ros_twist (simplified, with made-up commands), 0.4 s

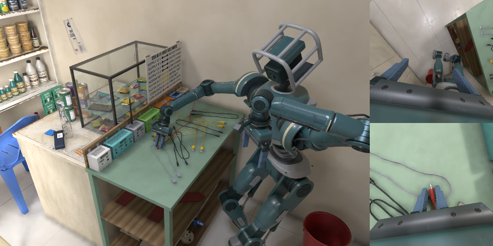R 522 -346 801, 30 30 -91, 69 -72 -1, 20. L 307 281 1174, 0 0 -100, 0 -100 0, 110. Base. Camera 770 980 1800, -25 -81 -53, -96 28 2

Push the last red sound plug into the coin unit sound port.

right_twist: {linear: {x: -0.016, y: -0.014, z: -0.015}, angular: {x: 0.00, y: 0.00, z: -0.01}}
right_gripper: {position: 0.020}
left_twist: {linear: {x: 0.000, y: 0.000, z: 0.000}, angular: {x: 0.00, y: 0.00, z: 0.00}}
left_gripper: {position: 0.110}
cmd_vel: {linear: {x: 0.000, y: 0.000}, angular: {z: 0.000}}
